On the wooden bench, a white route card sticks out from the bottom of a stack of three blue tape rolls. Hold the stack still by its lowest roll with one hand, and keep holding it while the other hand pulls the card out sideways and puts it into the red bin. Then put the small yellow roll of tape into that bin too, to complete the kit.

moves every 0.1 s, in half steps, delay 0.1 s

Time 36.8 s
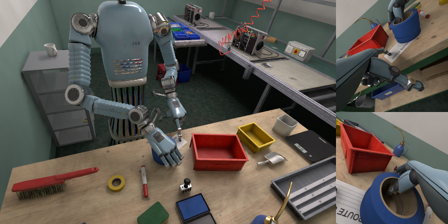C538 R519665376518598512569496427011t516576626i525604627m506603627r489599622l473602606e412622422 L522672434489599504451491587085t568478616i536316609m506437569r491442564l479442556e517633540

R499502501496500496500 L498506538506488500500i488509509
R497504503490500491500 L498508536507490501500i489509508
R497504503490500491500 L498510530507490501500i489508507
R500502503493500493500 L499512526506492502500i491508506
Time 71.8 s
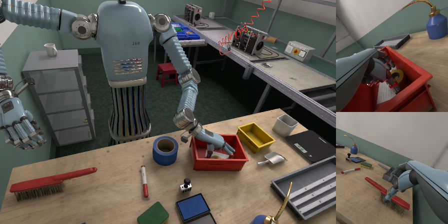C538 R396628364538593503551482416051t516555628i525623628m507623627r488624622l473627606e338543443 L568664376505598479402509517079t516458628i526363627m507363628r491435562l478439555e539616467

Lr499500505l501500502
Lr499499504l501500502
Lr499500503
Ll501500502
Lr500500502l501500502
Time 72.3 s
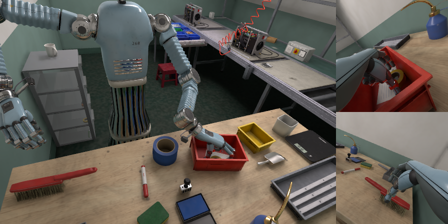C538 R396628364538593503551482416051t516555628i525623628m507623627r488624622l473627606e338543443 L568664376505598479402509517079t516459628i526363627m507363627r490436569l479439560e539616467

L501494501r500500502l501500502
L501480501501500501500l501500502
L499462501r500501501
L499442501
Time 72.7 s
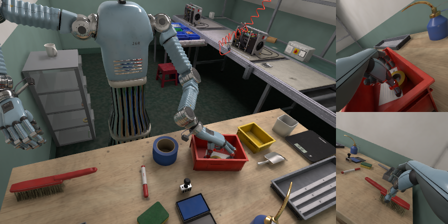C538 R396628364538593503551482416051t516555628i525623628m507623627r488624622l473627606e338543443 L568660376505598480402508517079t516459628i526363627m507363627r491436571l479439562e540615467

L501426501
L501410501
L502404507500504500500e531468498
L507404519499510499500
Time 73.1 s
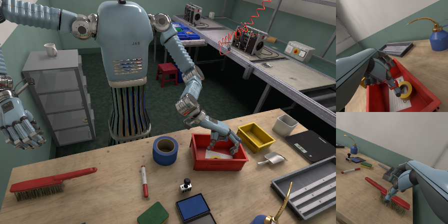C538 R396628364538593504551482416051t516555628i525623628m507623627r488624622l473627606e338543443 L568641376505598479402509519079t516459628i526363627m507363627r491437572l479439562e545610467

L516418539496518499500
L523446561493526499500
L527468572490532496500
L527480575490534496500
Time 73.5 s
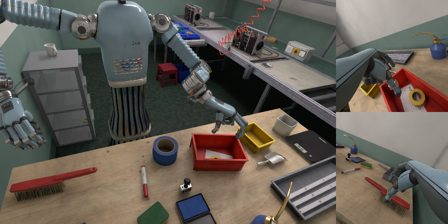C538 R396628364538592504551482416051t516555628i525623628m507623627r488624622l473627606e338543443 L573628388502596473407512535079t516459628i526363627m507363627r491437572l479439562e557607485

L527484575490534496500e551472636
L526486574489534498500
L525486571490532499500
L524486564491528498500i499500500
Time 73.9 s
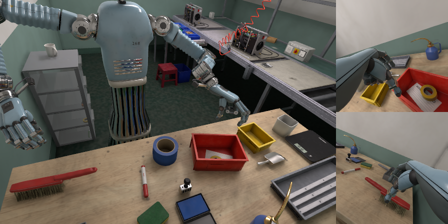C538 R396628364538592504551482416051t516555628i525623628m507623627r488624622l473627606e338543443 L578624403497594466419518557079t516459628i526363627m507363627r491437572l479439562e566599514

L520486555491526498500
L517490547493522499500
L515492540494518500500
L512494532496514499500
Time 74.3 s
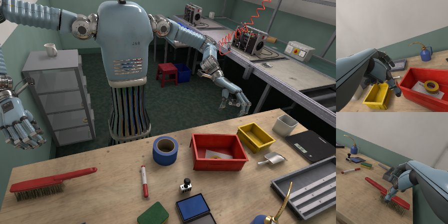C538 R396628364538592504551482416051t516555628i525623628m507623627r488624622l473627606e338543443 L582622414491592462431522569079t516459628i525363627m507363627r491437572l479439562e567588534

L507494522496510499500
R500500500
L501500501500500500500
hold
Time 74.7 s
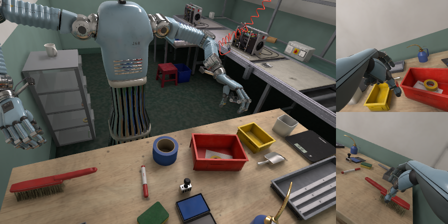C538 R396628364538593503551482416051t516555628i525623628m507623627r488624622l473627606e338543443 L583621417490591461434524571079t516459628i525363627m507363627r491437572l479439562e566585538

hold
hold
hold
hold
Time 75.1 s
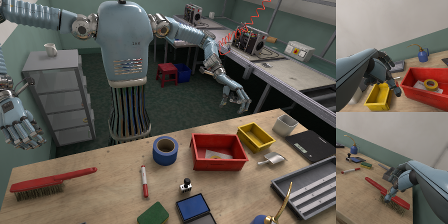C538 R396628364538593503551482416051t516555628i525623628m507623627r488624622l473627606e338543443 L583621417490591461434524571079t516459628i525363627m507363627r491437572l479439562e566585538

hold
hold
hold
hold
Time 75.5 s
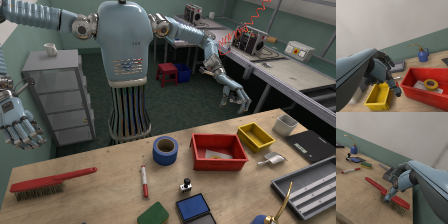C538 R396628364538593503551482416051t516555628i525623628m507623627r488624622l473627606e338543443 L583621417490591461434524571079t516459628i525363627m507363627r491437572l479439562e566585538

done
